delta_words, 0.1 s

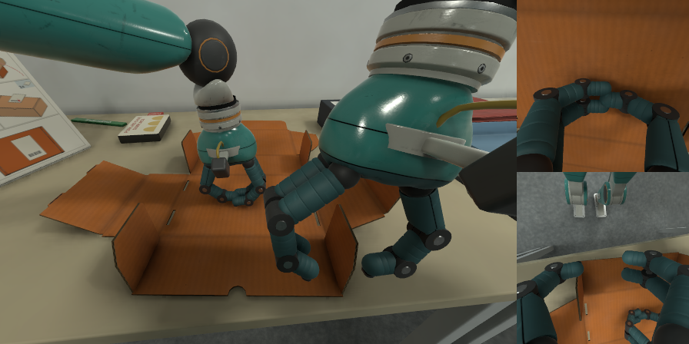R 65 167 97, -20 95 -23, -98 -20 0, 43, tips 0 -31 130, 12 29 131, -12 29 131. L -35 260 278, 12 99 -5, -99 12 1, 0, tips 0 5 124, 12 1 127, -12 0 126. Base. Head 0 35. Camera 258, 0 57 82, 100 0 0

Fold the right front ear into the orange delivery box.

R left 3 down 4 near 3 tipnear 1t500500500i500500500m500500500 L left 1 down 16 near 1 tipnear 1 tipright 1t500491496i500506497m500507498 B500500500
